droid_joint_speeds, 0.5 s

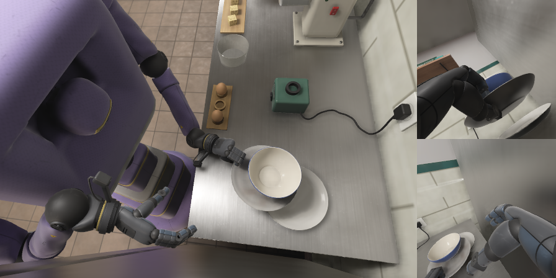R joints 5 18 -28 141 -7 -77 89, 413 -114 1184, 48 65 -59, 83 -56 5, 83, tips 17 -11 104, 26 92 107, 7 92 107. L joints 15 12 -51 64 -123 -55 144, 510 92 998, 95 -15 -27, -27 3 -96, 1, tips 19 -9 107, 26 -25 81, 7 -25 81. Torso joints 538. Camera 539 -118 1681, -22 34 -92, 93 36 -10

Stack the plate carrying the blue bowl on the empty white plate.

[0.00, 0.00, 0.00, 0.00, 0.00, 0.00, 0.00, 0.00, 0.000, 0.000, 0.000, 0.000, 0.000, 0.000, 0.000, 0.000, 0.000, 0.32, -0.21, -0.01, -0.54, 0.13, 0.24, 0.12, 1.00, 0.000, 0.000, 0.000, 0.000, -0.006, 0.011, 0.000, -0.006, 0.014, 0.000]
